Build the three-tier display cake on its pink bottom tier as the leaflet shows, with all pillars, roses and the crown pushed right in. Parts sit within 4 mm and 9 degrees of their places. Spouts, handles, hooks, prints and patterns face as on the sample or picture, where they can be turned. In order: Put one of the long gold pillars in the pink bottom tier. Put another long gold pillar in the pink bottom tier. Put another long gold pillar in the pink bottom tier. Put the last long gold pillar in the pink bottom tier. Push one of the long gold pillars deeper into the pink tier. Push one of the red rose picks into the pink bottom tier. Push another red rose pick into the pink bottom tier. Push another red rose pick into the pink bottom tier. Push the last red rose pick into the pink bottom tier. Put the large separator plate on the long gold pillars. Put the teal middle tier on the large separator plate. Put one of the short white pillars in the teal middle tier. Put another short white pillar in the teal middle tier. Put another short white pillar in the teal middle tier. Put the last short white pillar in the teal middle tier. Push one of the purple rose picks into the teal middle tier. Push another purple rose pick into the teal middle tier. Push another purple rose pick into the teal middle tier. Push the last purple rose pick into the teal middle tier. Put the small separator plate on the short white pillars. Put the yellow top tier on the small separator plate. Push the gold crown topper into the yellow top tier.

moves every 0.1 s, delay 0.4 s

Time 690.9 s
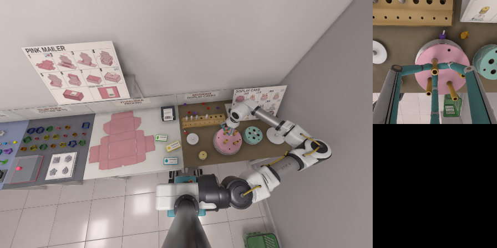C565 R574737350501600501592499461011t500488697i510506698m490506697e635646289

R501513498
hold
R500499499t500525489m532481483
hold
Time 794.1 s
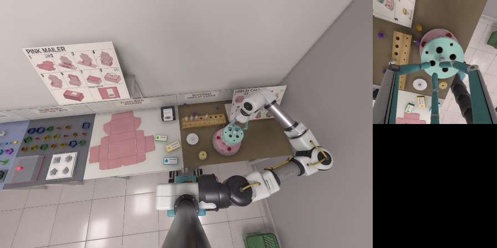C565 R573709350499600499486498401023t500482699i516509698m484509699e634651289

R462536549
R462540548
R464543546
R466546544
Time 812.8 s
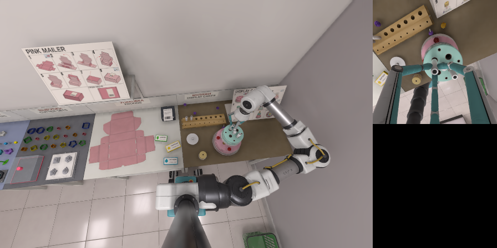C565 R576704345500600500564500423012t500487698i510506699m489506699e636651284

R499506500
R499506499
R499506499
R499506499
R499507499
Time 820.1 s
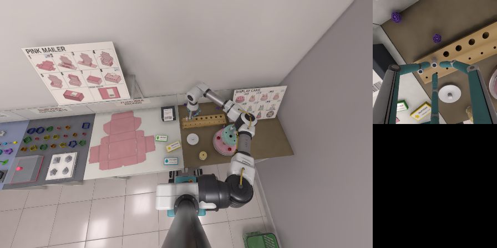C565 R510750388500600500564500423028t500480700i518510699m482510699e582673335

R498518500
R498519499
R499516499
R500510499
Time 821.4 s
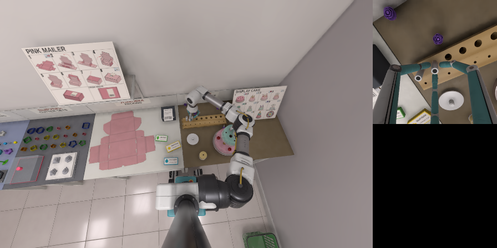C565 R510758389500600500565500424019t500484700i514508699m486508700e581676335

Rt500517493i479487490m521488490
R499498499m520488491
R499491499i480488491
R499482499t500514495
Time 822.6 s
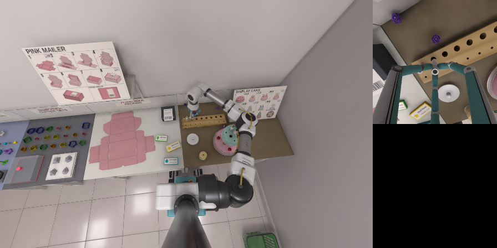C565 R513744387500600500564500424012t500488698i511507699m490507699e587669334

R543451473499502499500
R543453473
R545454472499502499500e539478471
R545455472499502500500
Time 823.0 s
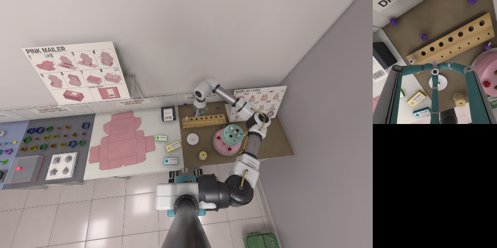C565 R525727380500600501563501422012t500488698i511507699m490507699e600662329

R547457471
R547459471499502500500
R549461470
R550463469500502499500
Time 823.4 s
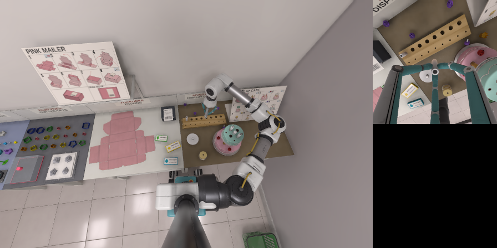C565 R539712372500600501562500421012t500488698i511507699m490507699e612654320

R551466468500502499500
R552470467
R553476468499502500500
R552485468
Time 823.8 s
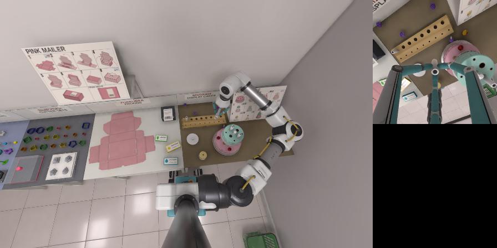C565 R555699363500600500560501420012t500488698i511507699m490507699e623650308

R547498471
R540511475500501499500
R529525481500501499500
R520534487
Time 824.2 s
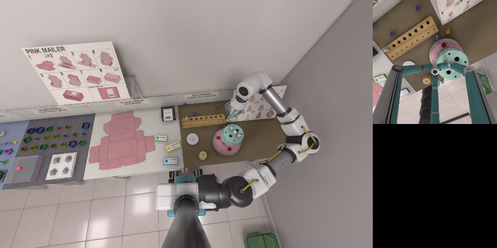C565 R573690353500600501558501419012t500488698i511507699m490507699e633647292

R511535492
R505529496500501500500
R501518497
R499508498
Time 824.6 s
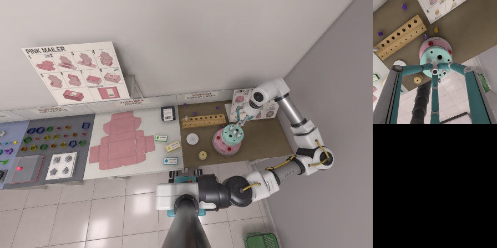C565 R585694346500600501557500418012t500488698i511507699m490507699e638649279

hold
Rt500513496i479487491m521489491
hold
hold
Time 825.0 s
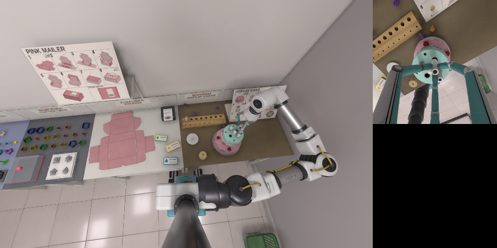C565 R588703344500600500557500418012t500488698i511507699m490507699e639650275

R499500499499500499500t500522492i470483485m530483485
R498502501498500498500t500526489i464480480m535480481
R498504501497500498500t500527488m535480480
R498505501i464479479
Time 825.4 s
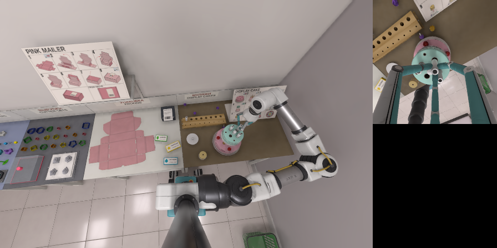C565 R588703344500600500557500418012t500487699i511506699m490507699e639650275

R499506500t500526489m535479480
R499506499
R499506498
R498506499
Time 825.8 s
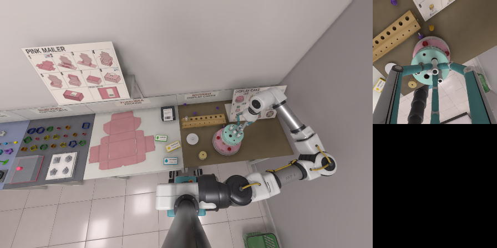C565 R588704344502600498556498418011t500488698i510507699m491507699e639651277

R498507499
R499508498
R499509498
R499509498
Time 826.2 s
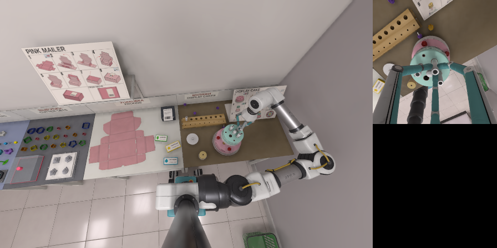C565 R588707345502600497556497418011t500488698i510506698m490507698e639651277

R499510498
R499512498
R500513498
R500513499t500525490i464480480
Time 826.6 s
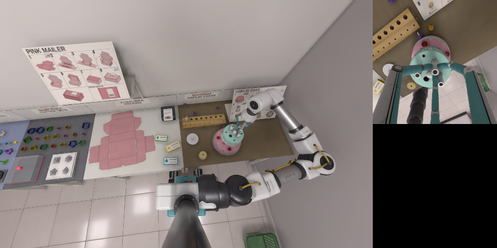C565 R588708345502600498556497418011t500488698i510506698m491507698e639651277

R500512499
R499512499
R499512499
hold
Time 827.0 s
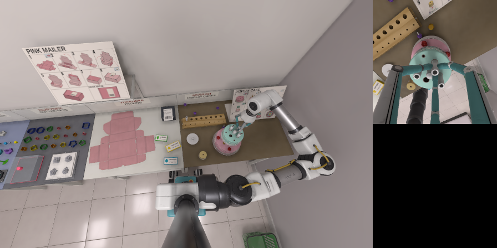C565 R588711345502600498557497418011t500488698i510506698m490507698e640652277

R499499500500500500500t500527488i465479481m535479481
R500499499
hold
hold
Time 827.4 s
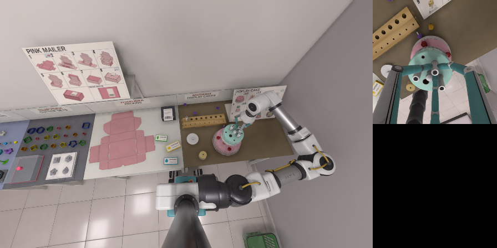C565 R588712345502600498557497418011t500488698i510507698m490507698e640652277

hold
hold
R499499499
hold
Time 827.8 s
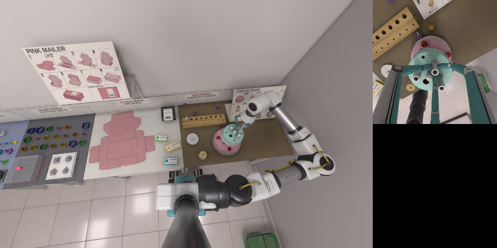C565 R588712345502600498557497418011t500488698i510506698m490507698e640652276

hold
hold
hold
R499499499
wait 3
Rt500518493i476486489m524486489
Rt500504499i494497498m506496498
Rt500499500i501500500m499500500
Rt500499500i501500500m499501500
Rt500498500i501501500m499501500
Rt500498500i502501500m499501500
Rt500498500m498501500
hold
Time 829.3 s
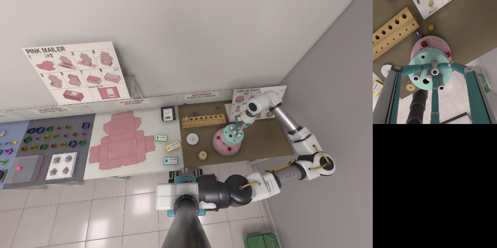C565 R588712344502600498557497418017t500485698i512508699m488508699e639652276

Ri502501500m497501500
Rt500498501i503501500
Rt500495501i505502500m495502500
R499499498t500495501
R499500498
Rt500498500
R499497499
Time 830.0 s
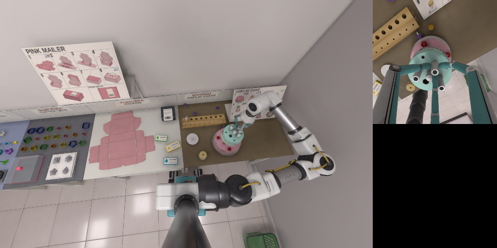C565 R588712344502600498557497418023t500483699i516509699m484510699e639652276

R499490499
R498481499t500501500i499500500m501499500
R496472500t500506499i494496499m507496498
R490468503t500502500i499499500m501499500
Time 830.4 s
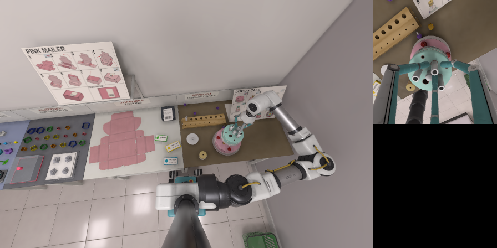C565 R588712344502600498557497418031t500478699i519511699m481511699e639652276

R478474509500499500500t500505498i494496498m507496498
R465485515t500498501i502502501m497502501
R452497522500498500500
R444507526500498500500
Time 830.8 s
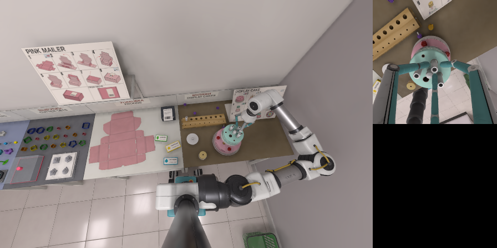C565 R587706344502600498556497417024t500481699i516509698m484509698e639651278

R440514527500497500500
R438519527500497500500i501500500e470509550
R439522527501497500500
R440523527501497500500
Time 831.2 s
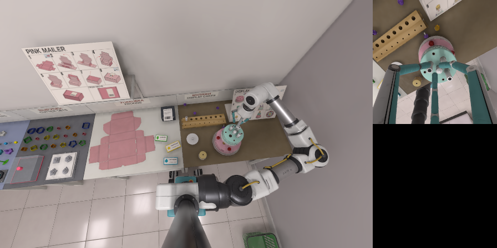C565 R576702350502600498558497418027t500480699i517510699m483510699e633652292

R441525526501497501500
R441526526501497501500
R442528526501497501500
R442529526501497501500
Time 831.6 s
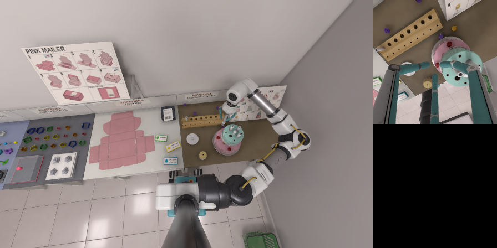C565 R557708359502600498560497420028t500480700i518510699m482510699e622655309

R443531526501497500500
R444532525501497500500
R445533525501497500500
R445534524501497501500
